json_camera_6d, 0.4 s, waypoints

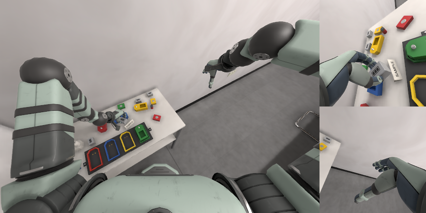R 223 -131 497, 0 56 83, 0 -83 56, 81, tips 13 -10 103, 18 89 104, 3 90 105, -11 90 102. L -252 88 719, -1 56 83, -34 78 -53, 28, tips 12 -19 104, 19 -59 105, 6 -59 105, -8 -35 48. Base. Head 0 56. Camera 1555, 0 -56 -83
{"right": {"position": [0.223, -0.131, 0.497], "rotation": [-1.000, 0.001, -0.001, -0.001, -0.830, 0.558], "gripper": 0.081, "thumb": [0.013, -0.010, 0.103], "index": [0.018, 0.089, 0.104], "middle": [0.003, 0.090, 0.105], "ring": [-0.011, 0.090, 0.102]}, "left": {"position": [-0.252, 0.088, 0.719], "rotation": [0.941, 0.286, -0.183, -0.339, 0.778, -0.529], "gripper": 0.028, "thumb": [0.012, -0.019, 0.104], "index": [0.019, -0.059, 0.105], "middle": [0.006, -0.059, 0.105], "ring": [-0.008, -0.035, 0.048]}, "base": [0.000, 0.000, 0.000], "head": [-0.002, 0.977]}

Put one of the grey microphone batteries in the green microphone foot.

{"right": {"position": [0.222, -0.131, 0.497], "rotation": [-1.000, 0.000, -0.001, -0.001, -0.831, 0.557], "gripper": 0.081, "thumb": [0.013, -0.010, 0.103], "index": [0.018, 0.089, 0.104], "middle": [0.003, 0.090, 0.105], "ring": [-0.011, 0.090, 0.102]}, "left": {"position": [-0.152, 0.139, 0.694], "rotation": [0.652, 0.630, -0.422, -0.759, 0.541, -0.363], "gripper": 0.013, "thumb": [0.015, -0.043, 0.096], "index": [0.018, -0.045, 0.101], "middle": [0.005, -0.046, 0.100], "ring": [-0.008, -0.035, 0.048]}, "base": [0.000, 0.000, 0.000], "head": [-0.007, 0.973]}
